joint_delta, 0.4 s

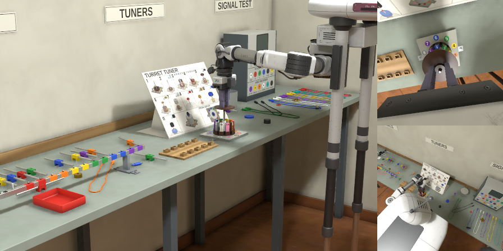R joints -104 98 83 117 80 92 -14, 548 303 139, 0 0 -100, 0 -100 0, 23. Torso joints 569. Base. Camera -793 2336 659, 58 -78 -24, -80 -60 -1

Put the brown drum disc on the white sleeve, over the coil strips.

R499484528507527482498494 B500500500
